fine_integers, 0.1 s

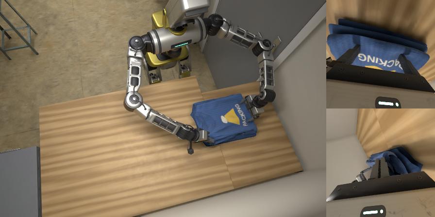R 604 -3 93, 37 74 -57, -26 -51 -82, 3. L 514 278 62, -2 -18 -98, 99 -13 0, 109. Base. Camera 748 -375 1223, -34 16 -93, 36 93 3
60449,-261,9250,-21319,5018,-2608,306,51352,27843,6165,22656,19907,-1990,10926,0,0,0

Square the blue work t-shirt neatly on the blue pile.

60491,-844,9049,-21207,5153,-2670,180,51294,27902,5675,22682,19922,-2008,10926,-12,-1,1
